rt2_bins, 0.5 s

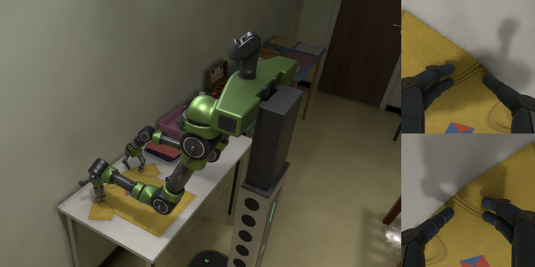R 615 -51 30, -1 0 -100, -85 -53 1, 40, tips 0 -29 146, 12 28 147, -12 28 147. L 617 224 31, -1 0 -100, 87 -50 -1, 40, tips 0 29 146, 12 -28 147, -12 -28 147. Base. Camera -407 1178 1328, 38 -74 -55, -86 -50 8

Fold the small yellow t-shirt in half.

0 128 128 125 128 128 128 174 128 128 128 128 128 128 128 128 128 128 128 125 128 127 129 175 128 128 128 128 128 128 128 128 128 128 128 128
